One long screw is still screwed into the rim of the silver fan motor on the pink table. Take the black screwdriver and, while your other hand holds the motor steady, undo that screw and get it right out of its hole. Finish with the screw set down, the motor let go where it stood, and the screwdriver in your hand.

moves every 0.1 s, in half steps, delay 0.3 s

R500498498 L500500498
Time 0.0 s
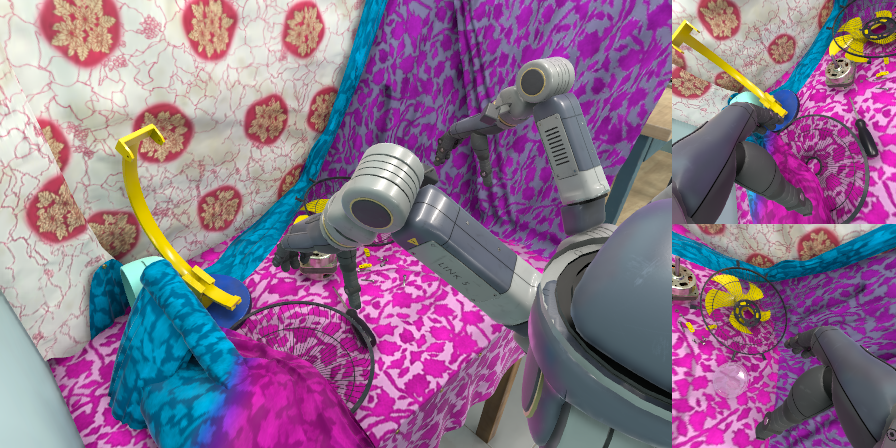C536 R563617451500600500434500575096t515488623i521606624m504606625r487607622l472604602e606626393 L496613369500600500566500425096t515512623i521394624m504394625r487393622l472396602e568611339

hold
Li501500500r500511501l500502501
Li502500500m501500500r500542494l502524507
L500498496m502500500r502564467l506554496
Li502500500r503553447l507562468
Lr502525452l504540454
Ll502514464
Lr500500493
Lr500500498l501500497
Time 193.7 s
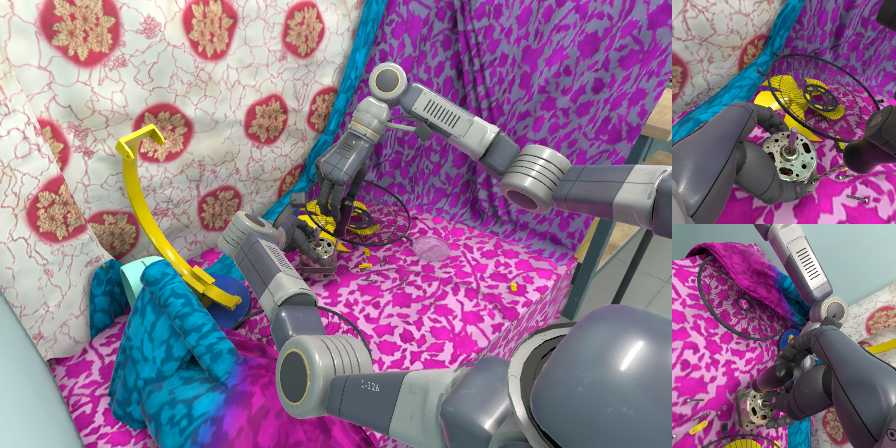C536 R501623428487599505436496423031t515523624i524570626m506568625r490543556l478542551e586604419 L488655437562576518528500404068t515494625i523412625m506411626r489457556l478458551e496619332

Rr500501503l501498503
Rr500500502l501499503
Rr500500502l500500502
hold
Rr500499501l500500501
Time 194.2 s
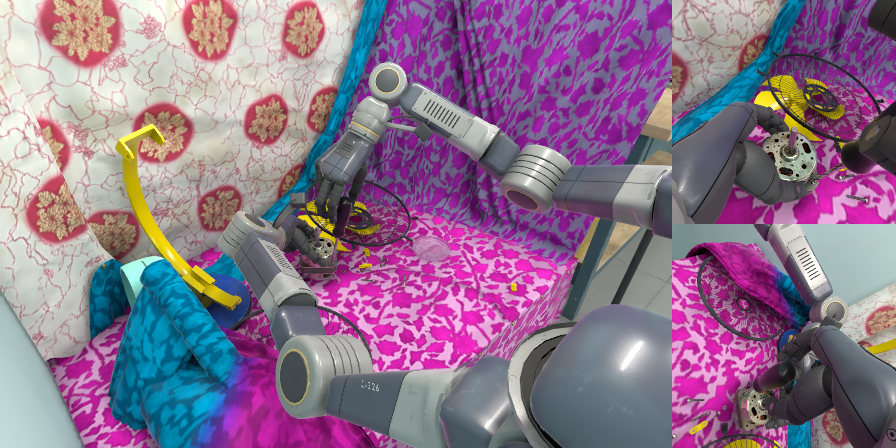C536 R501623428487599505436496423046t515516624i523578625m506577625r490541563l479539557e586604419 L488655437562576518528500404068t515494625i523412625m506411626r489457556l478458551e496619332

Rr500499501
hold
R502500498498512500500
R506500496496538502500e532530506
R508498496492566504500
R506498496490590505500
R502498498488604507500
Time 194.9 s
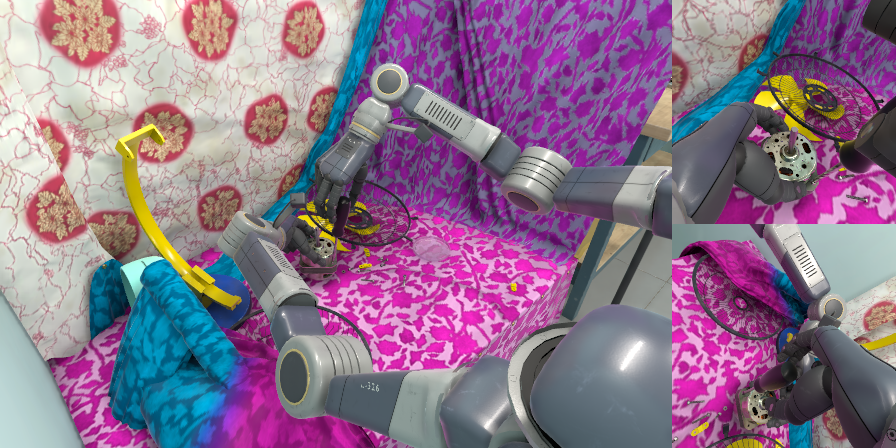C536 R501624428488599505430495428047t515516624i523578625m506577625r490540566l479539559e586604419 L488655437562576518528500404068t515494625i523412625m506411626r489457556l478458551e496619332

R500498498486606507500
R500498496486604507500
R500498496486606507500
R500498498486608507500
R500500498486610507500
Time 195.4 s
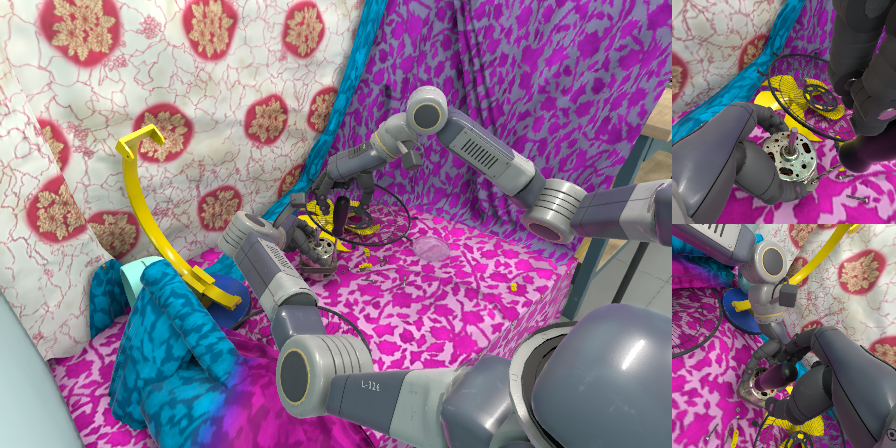C536 R502624428487599506401487511047t515516624i523578625m506577625r490540566l479539559e598619417 L488655437562576518528500404068t515494625i523412625m506411626r489457556l478458551e496619332

R500500498486604507500e437482475
R500498498488586505500
R502498498492562504500
R502500498496530500500
hold
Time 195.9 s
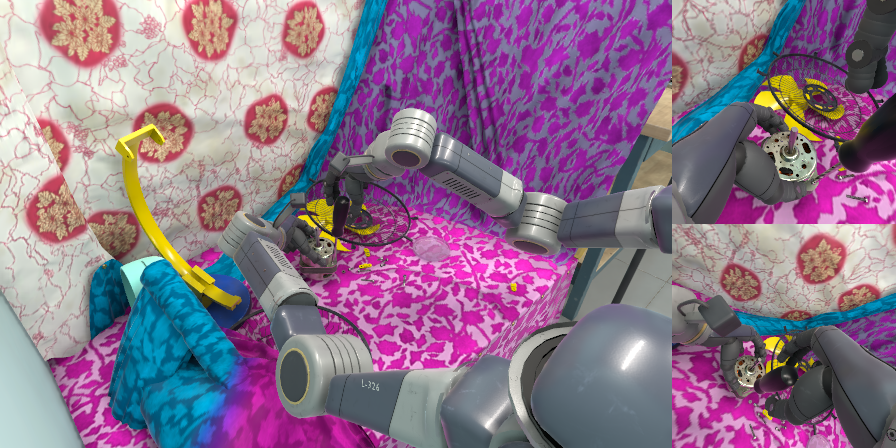C536 R502623428485599506457488589047t515516624i523578625m506577625r490540566l479539559e587621410 L488655437562576518528500404068t515494625i523412625m506411626r489457556l478458551e496618333

R502498498500500500500
hold
hold
Rt500507500i500494500m500493500
Rt500512500i500488500m500488500
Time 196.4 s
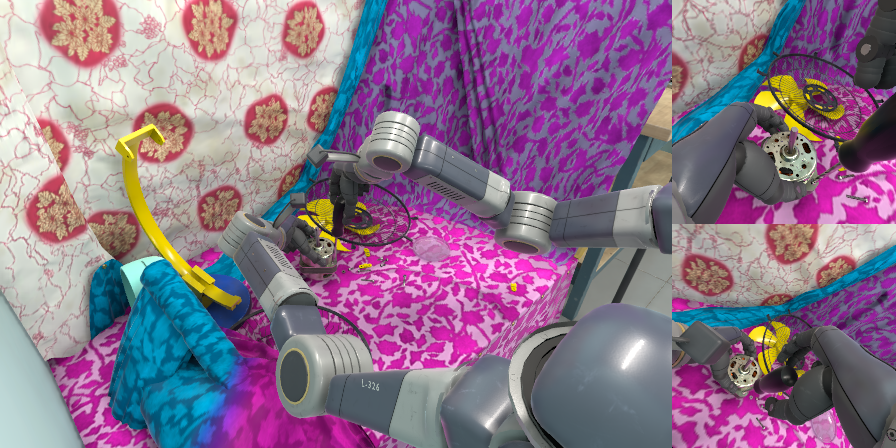C536 R502623427485599506476491597047t515516624i523578625m506577625r490540566l479539559e581619407 L488655437562576518528500404068t515494625i523412625m506411626r489457556l478458551e497618333

Rt500512500i500488500m500488500
Rt500503500i500499500m500498500
Rt501514496i499494498m500493497r500500498l500501498
Rt503525491i499488496m499489495r500500497l501500497
Rt504534486i498482494m499483493
Ri498482494r500500497l501501497
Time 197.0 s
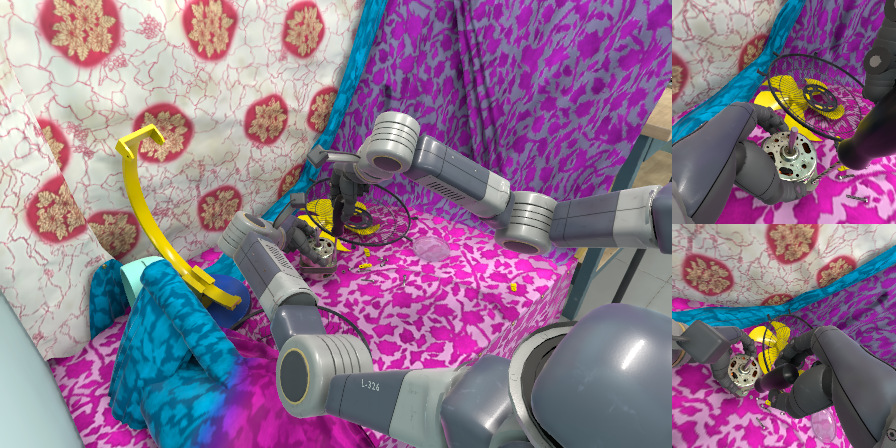C536 R502623427485599506476491597025t515526625i524567625m506566625r490540566l479539559e581619407 L488655437562576518528500404068t515494625i523412625m506411626r489457556l478458551e497618333

Rt503529488r500500497l501500497
Rt503526490i498483495m500488495
Rt502523492i498485496m500489496r500500497l500500498
R496498500500490496500t501518494i498488497m500492497l500500498
R486498503501464488500t501516495i498490498m500493498r500501497
